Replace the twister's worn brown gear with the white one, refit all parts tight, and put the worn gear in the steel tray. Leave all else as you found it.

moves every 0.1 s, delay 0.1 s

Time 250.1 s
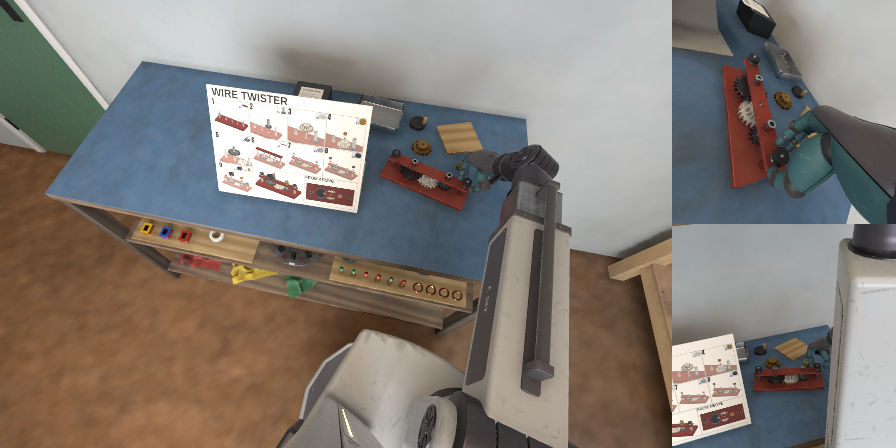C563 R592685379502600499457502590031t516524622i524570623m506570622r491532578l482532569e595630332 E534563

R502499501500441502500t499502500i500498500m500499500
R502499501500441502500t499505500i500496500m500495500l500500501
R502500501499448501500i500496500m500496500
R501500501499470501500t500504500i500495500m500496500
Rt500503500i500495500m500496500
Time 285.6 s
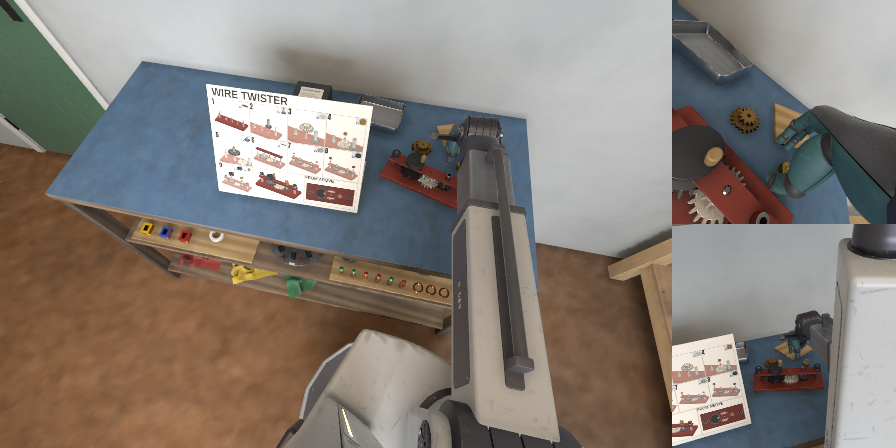C563 R585685403500600499526501597038t515521622i524574623m506573623r491531578l481532571e575630351 E534563

R534519506500493500500t500499500i500498500m500499500
R526516504500494500500t500501500i500499500
R514508502t501510498i500497500m500497499r500499498l501500499
R506502500t500502500i500501500m500501500r499500500l500501500
Ri500501500r500500501
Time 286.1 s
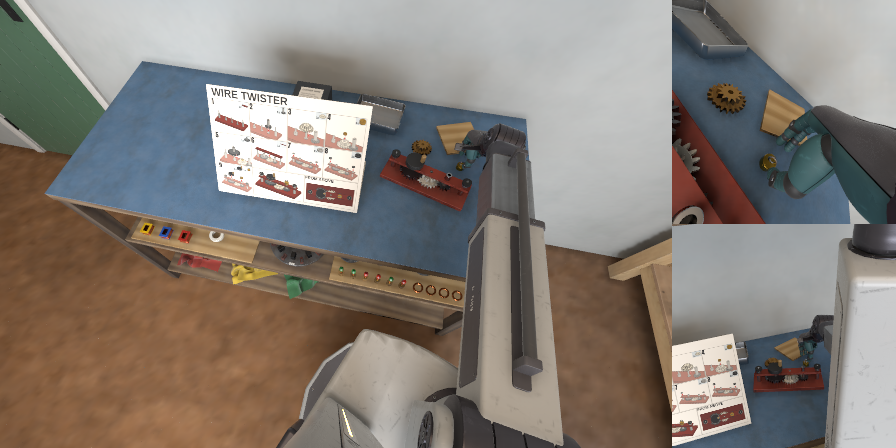C563 R598693405500600499515501599030t515525621i524570623m506570622r492531577l482532570e591638354 E534563

Rt499497501r500500501
R501501500t500499500l501500501
R501507500500503500500
R501513500500506500500
R500515500500506500500
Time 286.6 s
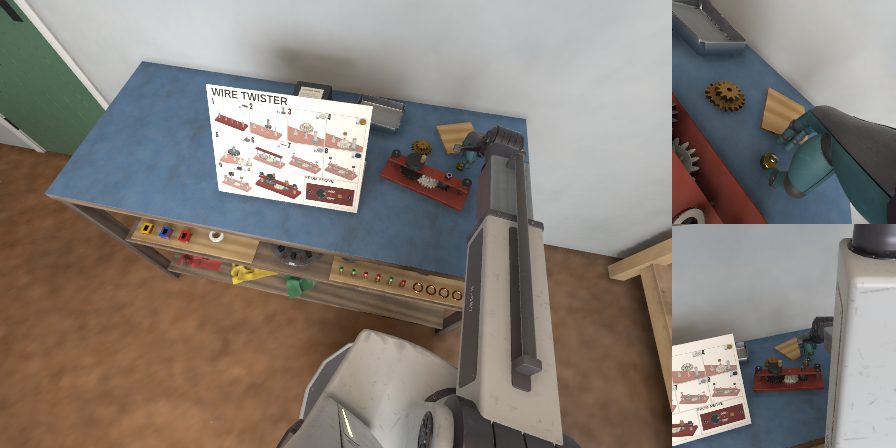C563 R598696405500600499518501598034t515523622i524572623m506572623r491531579l482532571e591639354 E534563

R501513500500505500500t500502500i500499500m500498500
R501511500t500505500i500495500m500495500
R501509500
R501505500t500504500i500495500m500495500
Rt500504500i500495500m500495500
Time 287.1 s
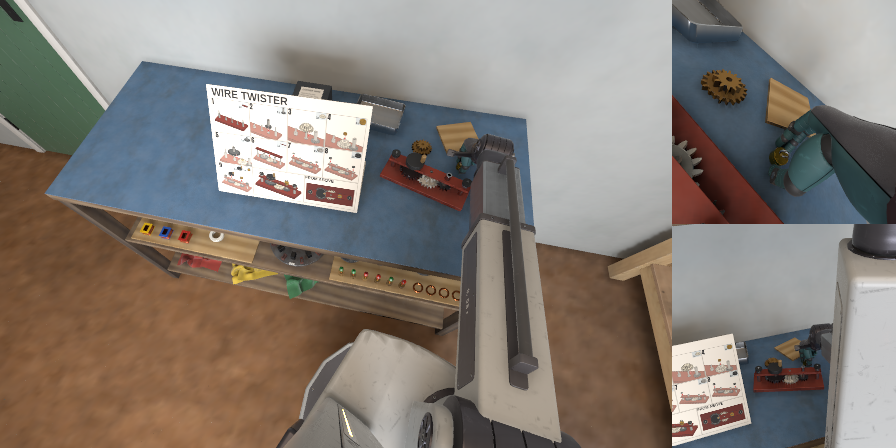C563 R598702405500600499524501597026t515527622i524568623m506568623r491531579l482532571e589645355 E534563

Ri500495500m500495500
Rt500504500i500494499m500495500
Rt500500499i500499500m500497500
Rt501507498i499497500m500497499r500500498l501500499
Rt501515495i499494499m500495497r500499496l501499497
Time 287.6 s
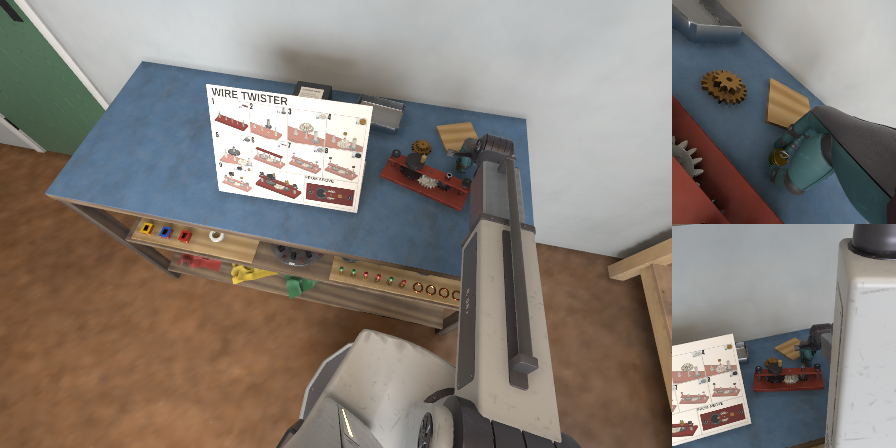C563 R598702405500600499524501597021t515527622i524563623m506563623r491531579l482532571e589645355 E534563

Rt502520494i498491498m499493497l502499496
Rm499492497r500499496l502499496
R502497500i498490498r500499496l502500496
R501492499t502518494r500499496l501499496
R496486494500502500500r500499496l501499496
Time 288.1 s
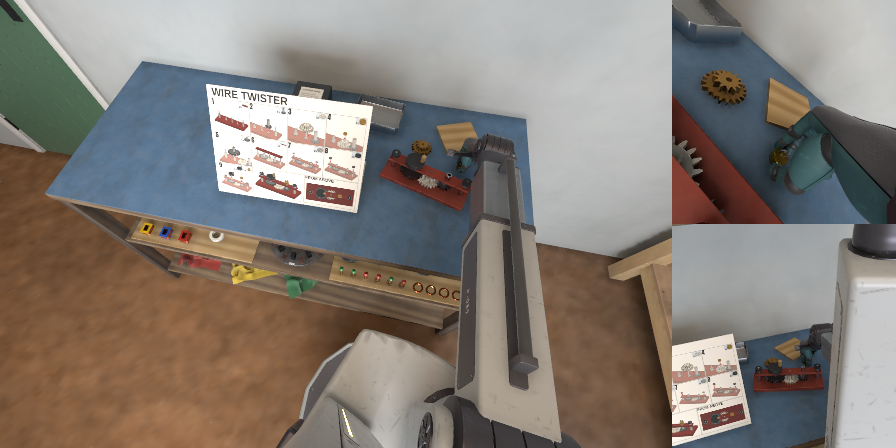C563 R598701405500600499524501597017t515530622i523562623m506562622r492530574l483531565e589644355 E534563

R491482488500504500500r500499496l501499496
R486476482500506500500r500499496
R482472479500508500500r500499496l500500498
R480470477500508500500r500499496l500501498
R480470476499508500500
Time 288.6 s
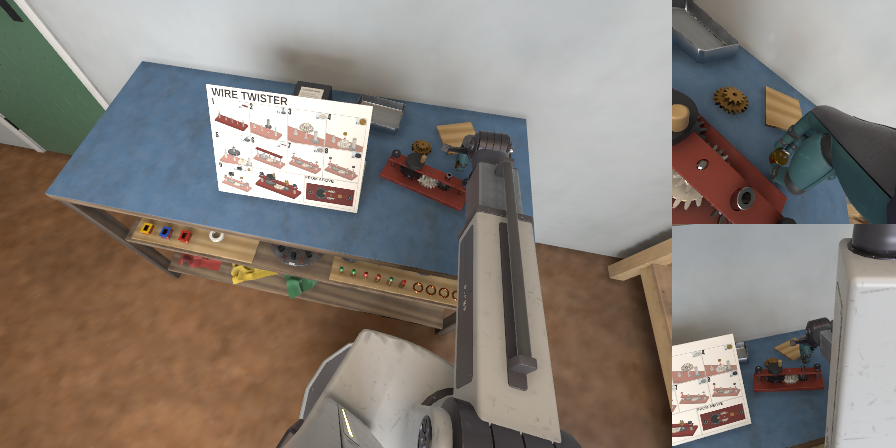C563 R591689397500600499534500594017t515530622i523562623m506561622r492528569l484530559e581635347 E534563

R482474476499508500500r500500496l500501499
R483481479500507500500
R487495484500506500500
R492508490499504500500
R497509496
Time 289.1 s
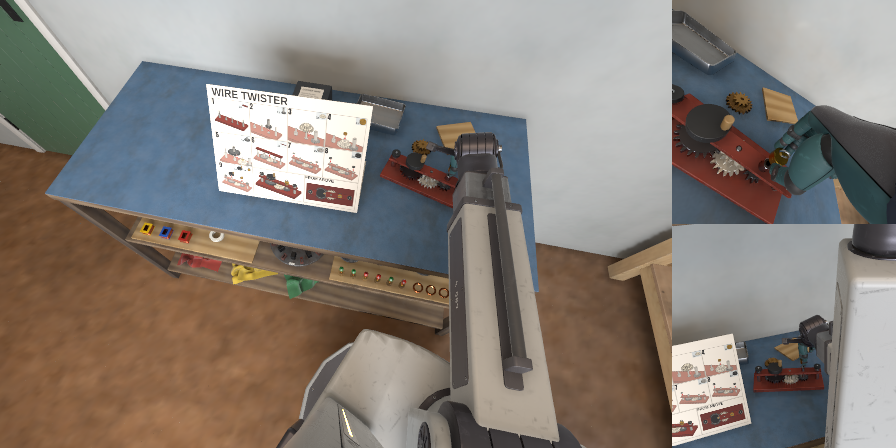C563 R582680386501600499546500589017t515530622i523562623m506561622r492528565l483531557e569626336 E534563

hold
R501500500
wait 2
R501501500500500501500
R501503500
R502504500
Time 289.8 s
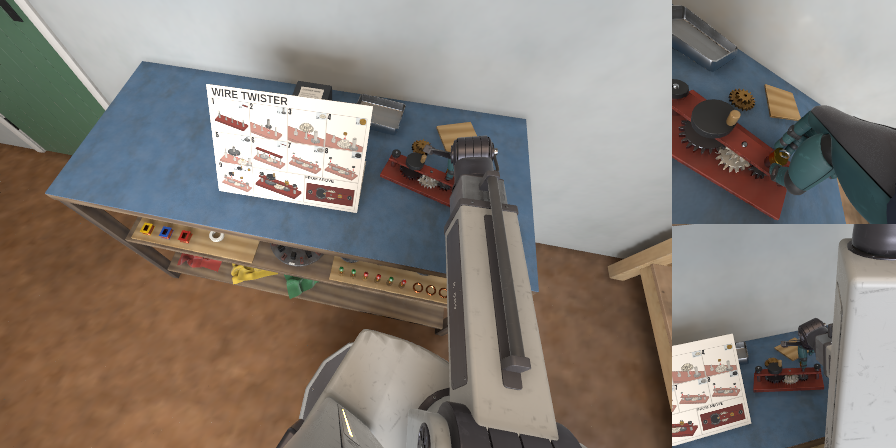C563 R581682385500600499547501588017t515530622i523562623m506561622r492528565l483531557e568627335 E534563

R502504500
R501504500
R501504500t501518494r500501498l501500500
R501503500
R502502500
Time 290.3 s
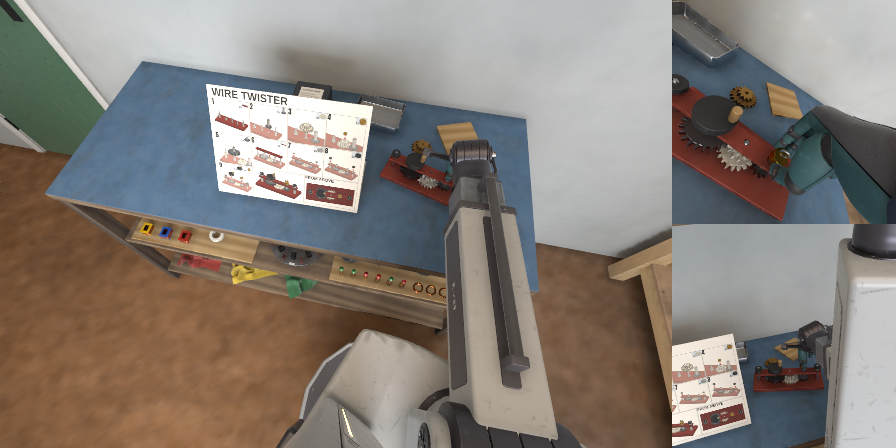C563 R581684385500600499547501588017t514530622i523562623m506562623r492529565l483531557e568629335 E534563

hold
Rt502513496i499494498m500495498r499500498
R501500500
hold
Rt501510497i499495499m500496499r500500499
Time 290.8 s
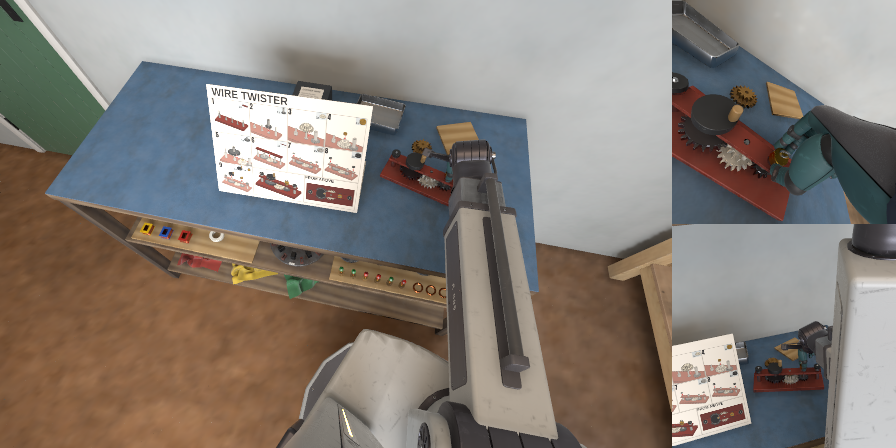C563 R581685385500600499547501588018t514530622i523562623m506562623r492529564l483531556e569630335 E534563

Rt500503499i500498499m500499499
Rt500499500i500501500m500500499r501500500
Rm500501500r500501500
Ri500501500r499500500
Rt500499500i500501500m500501500r499500500
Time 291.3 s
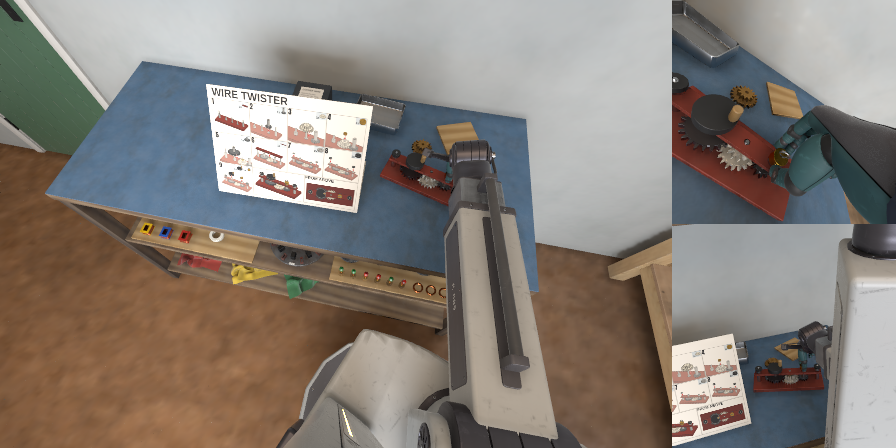C563 R581685385500600499547501588021t514528622i524564623m506563623r493529565l483531557e569630335 E534563

Rt500497500i500503500m500503500
Rt500496500i500504500m500504500r500500499
Rt500498500i500504500r500500502l500500502
R501497500t501501500m500502500r500500503l499500508
R501493500t501504500i500497500m501498500r499503512l499502514
